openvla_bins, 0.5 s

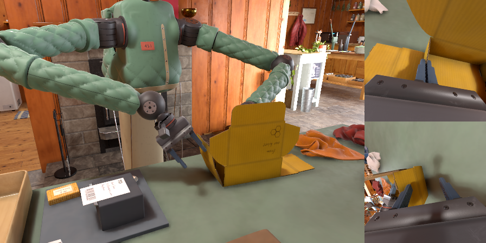R 35 110 800, 62 76 20, -77 64 -2, 70. L 315 129 908, 23 80 -56, -96 8 -27, 3. Base. Camera 470, -1 -94 -33

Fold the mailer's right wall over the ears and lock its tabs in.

173 130 143 131 131 119 172 127 128 128 129 128 123 0 128 128 128
